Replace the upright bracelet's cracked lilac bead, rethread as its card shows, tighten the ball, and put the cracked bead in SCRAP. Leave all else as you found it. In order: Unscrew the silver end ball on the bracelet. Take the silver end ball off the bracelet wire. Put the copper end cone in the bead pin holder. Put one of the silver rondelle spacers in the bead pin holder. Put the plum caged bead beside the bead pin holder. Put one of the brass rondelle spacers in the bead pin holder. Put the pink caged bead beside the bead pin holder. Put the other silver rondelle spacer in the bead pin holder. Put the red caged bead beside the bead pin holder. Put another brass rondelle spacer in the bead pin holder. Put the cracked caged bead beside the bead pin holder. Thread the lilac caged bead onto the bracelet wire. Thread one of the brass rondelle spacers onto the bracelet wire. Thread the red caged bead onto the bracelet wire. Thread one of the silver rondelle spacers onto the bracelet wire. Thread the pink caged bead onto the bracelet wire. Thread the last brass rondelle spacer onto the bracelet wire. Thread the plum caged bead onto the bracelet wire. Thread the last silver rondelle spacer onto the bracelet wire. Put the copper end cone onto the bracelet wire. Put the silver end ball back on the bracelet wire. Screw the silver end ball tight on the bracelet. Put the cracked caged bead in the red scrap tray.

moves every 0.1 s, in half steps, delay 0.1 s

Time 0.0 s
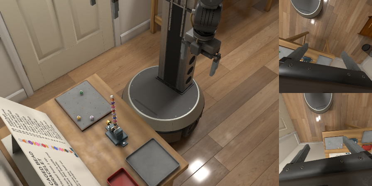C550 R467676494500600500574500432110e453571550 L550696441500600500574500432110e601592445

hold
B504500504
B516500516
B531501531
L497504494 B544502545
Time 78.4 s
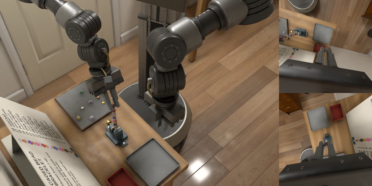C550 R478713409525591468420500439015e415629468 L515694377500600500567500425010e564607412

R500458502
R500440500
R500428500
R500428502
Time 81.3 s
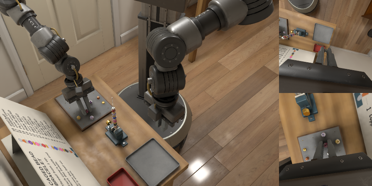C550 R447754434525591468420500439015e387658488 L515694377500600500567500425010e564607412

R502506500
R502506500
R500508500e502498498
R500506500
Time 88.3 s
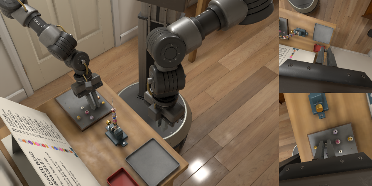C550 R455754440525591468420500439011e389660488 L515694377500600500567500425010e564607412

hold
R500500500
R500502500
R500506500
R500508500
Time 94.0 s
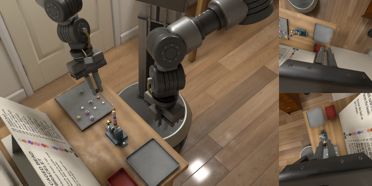C550 R465697414525591468420500439015e402622475 L515694377500600500567500425010e564607412

R457602516e468562516
R460606514
R460604514
R459606516
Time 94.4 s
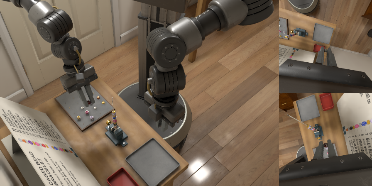C550 R454720417525591468420500439015e395635479 L516694377500600500567501425010e564608412

R462604515
R466606513
R472598510
R481582507
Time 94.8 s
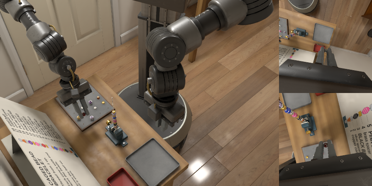C550 R447742420525591468420500439015e391650482 L515694377500600500567500425010e564608412

R489560505
R495540503
R500520500
hold
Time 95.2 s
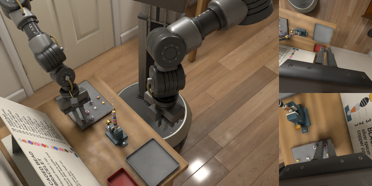C550 R445754421525591468420500439015e392659484 L515694377500600500567500425010e564608412

hold
hold
R500500500
R500502502
R500506502
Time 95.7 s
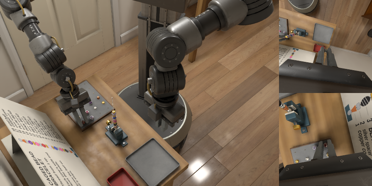C550 R445754421525591468420500439015e392660484 L515694377500600500567500425010e564608412

R500506500
R500506500
R502506500
hold
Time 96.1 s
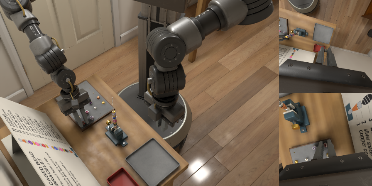C550 R445755421525591468420500439015e392661484 L515694377500600500567500425010e564608412

hold
hold
R498500500500500500510
hold
hold
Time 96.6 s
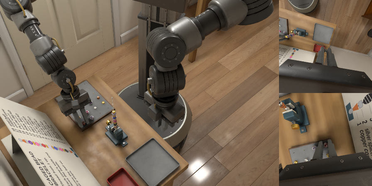C550 R445756421525591468420500439024e393661484 L515694377500600500567500425010e564608412

hold
R500494500
R500486500
R504468501
R510450499e495462495
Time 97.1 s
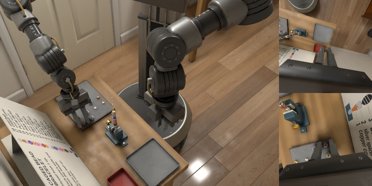C550 R445755421525591468420500439025e392660484 L515694377500600500567500425010e564608412

R523436497e502454488
R537434497e508452483
R551432495e519458476
R564428493
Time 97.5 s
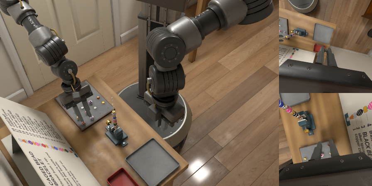C550 R449743420525591467420500440025e392652482 L515694377500600500567500425010e564607412

R572426492
R570430494
R566436489
R559450484
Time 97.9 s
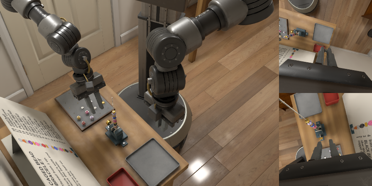C550 R463728419525591467420500439025e399643476 L515694377500600500567500425010e564607412

R550466475
R543480466
R536488463
R527496469
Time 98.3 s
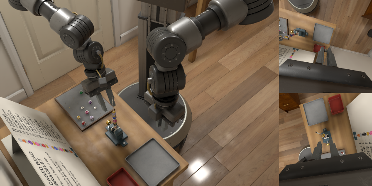C550 R474720414525591468420500439025e409639471 L515694377500600500567500425010e564607412

R515500480
R508500489
hold
hold
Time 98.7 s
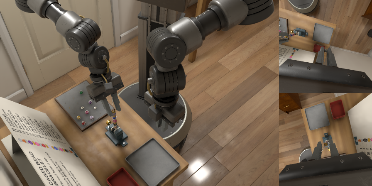C550 R478720409525591468420500439025e414638468 L516694377500600500567500425010e564607412

R500500500
hold
hold
R500500500500500500483
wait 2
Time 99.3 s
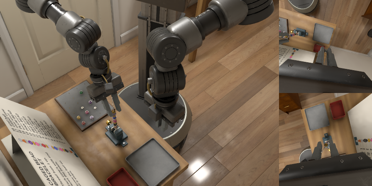C550 R478720409525591468420500439025e415639468 L515694377500600500567500425010e564607412

hold
hold
hold
R500498502
R500494502
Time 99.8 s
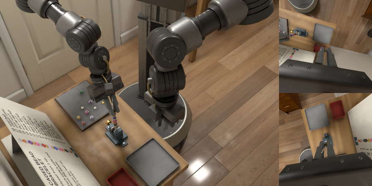C550 R478720409525591468420500439011e415639468 L515694377500600500567500425010e564607412

R500486500
R500470500
R500454502
R500436502
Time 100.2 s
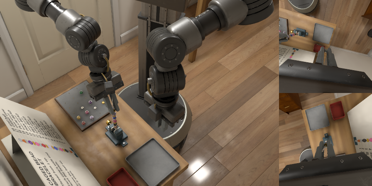C550 R478717409525591468420500439011e414637468 L515694377500600500567500425010e564607412

R502422500
R500420500
R500422502
R500436502
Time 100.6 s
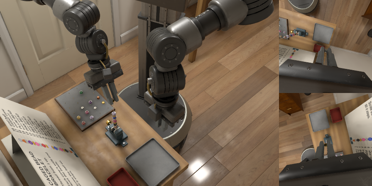C550 R478702409525591467420500439011e414627469 L515694377500600500567500425010e564607412

R497452506
R488474516
R478492529
R470512542
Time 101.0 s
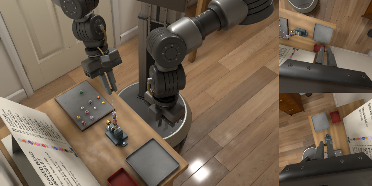C550 R477692411525591468420500439011e412620471 L516694377500600500567501425010e564607412

R464532552e453514522
R465554550
R470574544
R477590535
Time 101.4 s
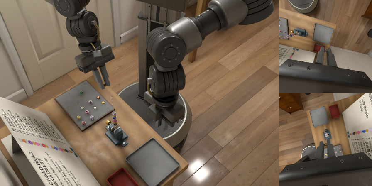C550 R470698420525591467420500440011e403623475 L515694378500600500567500425010e564607412

R479602531
R480606529
R480604527
R480604527
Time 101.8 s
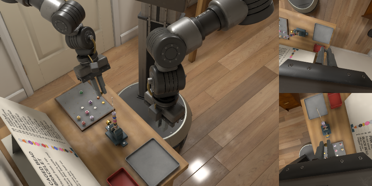C550 R466718427525591468420500439011e397638477 L515694377500600500567501425010e564607412

R482606528
R484602524e491568519
R487596518
R492582513
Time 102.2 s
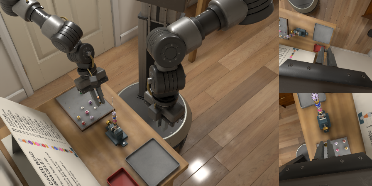C550 R462737431525591468421500439011e394653481 L515694377500600500567500425010e564607412

R495562507
R497538504
R500522502
R500510500
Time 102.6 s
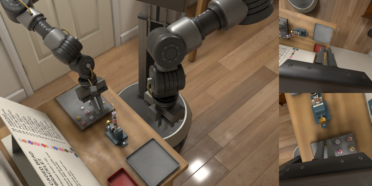C550 R460753434525591468420500439011e394662484 L515694377500600500567500425010e564607412

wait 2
R500500500
R500502500
R500504500
R500506500
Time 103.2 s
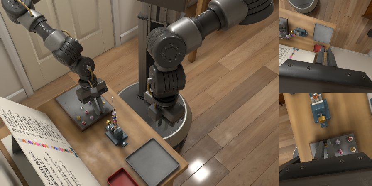C550 R460755434525591468420500439011e394663484 L515694377500600500567500425010e564607412

R500508500
R500508502
hold
R500500500
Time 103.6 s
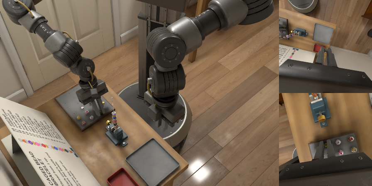C550 R460756434525591468420500439011e395665484 L515694377500600500567500425010e564607412

hold
hold
R500500500500500500514
hold
hold
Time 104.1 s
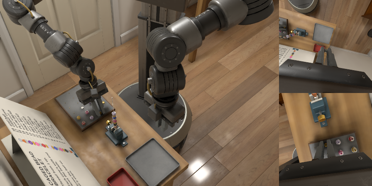C550 R460756434525591468420500439012e395665484 L515694377500600500567500425010e564607412

hold
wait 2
R500496500
R500486500
R502470498
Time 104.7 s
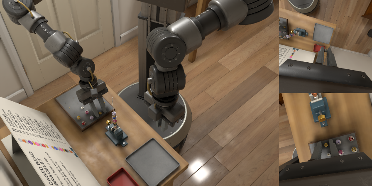C550 R460756434525591468420500439025e395664484 L515694377500600500567500425010e564607412

R505452495
R510438485
R517432476
R523430465
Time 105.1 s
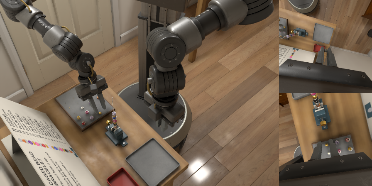C550 R461749433525591467420500440025e394659483 L515694377500600500567500425010e564607412

R528426456
R536428448
R540434443
R543446441
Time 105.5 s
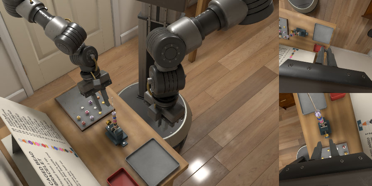C550 R467732424525591468420500439025e400649476 L515694377500600500567500425010e564607412

R542460443
R537476453
R527488463
R515496478
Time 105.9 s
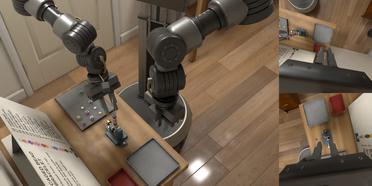C550 R476724412525591468421500439025e411643470 L516694377500600500567500425010e564607412

R506500489
R503500496498500500500
hold
hold
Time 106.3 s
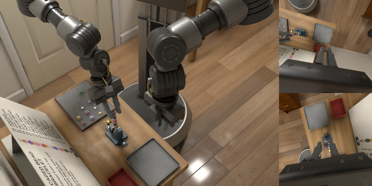C550 R478723409525591468420500439025e414643468 L515694377500600500567500425010e564607412

hold
R500500500500500500484
hold
hold
hold
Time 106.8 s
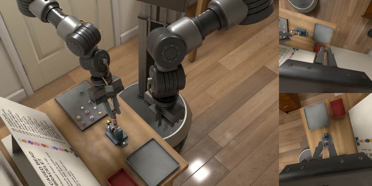C550 R478723409525591467420500439015e414643468 L515694377500600500567500425010e564607412

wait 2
R500496502
R500492502
R500478502
R500460502
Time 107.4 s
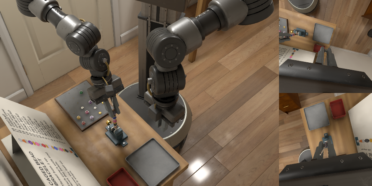C550 R478722409525591467420500439015e414642468 L515694377500600500567500425010e564607412

R500440502e498452500 Le498500500
R502424500
R502414500500500500504
R500412500
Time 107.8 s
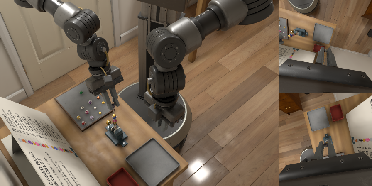C550 R478709409525591467420500439015e414634469 L515694377500600500567500425010e564607412

R500418502
R500432502
R499450508
R493472521
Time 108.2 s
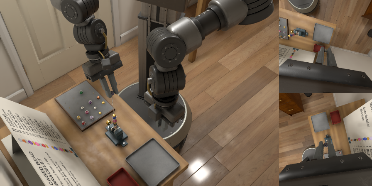C550 R478694409525591467420500439015e413623470 L515694377500600500567500425010e564607412

R487494537
R483514552
R479536560
R481558562
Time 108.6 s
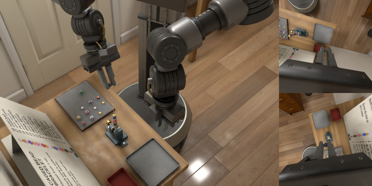C550 R475694418525591467420500439015e408622472 L515694377500600500567501425010e564607412

R484578554
R485596546
R488604539
R489608537
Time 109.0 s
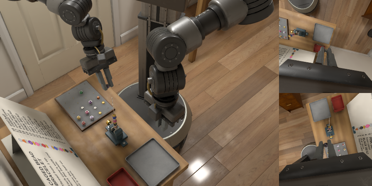C550 R472711428525591467420500439015e401632475 L515694377500600500567500425010e564607412

R489606537
R486608538e487576518
R489604535
R492602529500500500500
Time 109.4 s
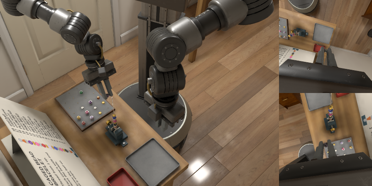C550 R469733436525591467421500439015e397649478 L515694377500600500567500425010e564607412

R493592523
R496574514
R497554508
R499534504
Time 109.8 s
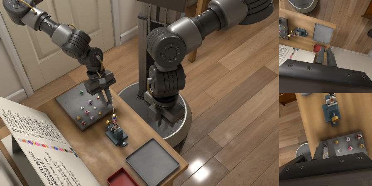C550 R468751440525591468420500439015e396663482 L515694377500600500567500425010e564607412

R500516502
hold
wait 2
R500500500
R500504500
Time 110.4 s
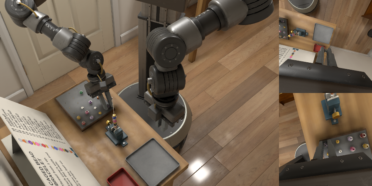C550 R468754440525591468420500439015e396667484 L515694377500600500567500425010e564607412

R500506500
R500506502
R500506500
R500506500
